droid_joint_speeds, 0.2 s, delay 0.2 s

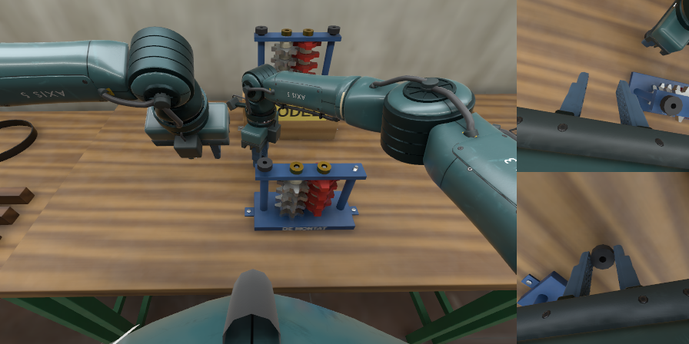R joints 88 -1 -105 43 -81 78 -20, 586 -16 40, 0 0 -100, 90 -45 0, 29. L joints 100 35 -93 118 -106 86 85, 454 93 183, 42 0 -91, 0 -100 0, 38. Torso joints 372. Base. Camera 110 -1 481, 70 -1 -72, -2 -100 0

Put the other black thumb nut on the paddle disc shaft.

[0.34, 0.73, 0.11, 0.99, 0.02, 0.20, -0.95, 1.00, 0.00, 0.00, 0.00, 0.00, 0.00, 0.00, 0.00, 0.65, 0.000, 0.000, 0.000, 0.00]
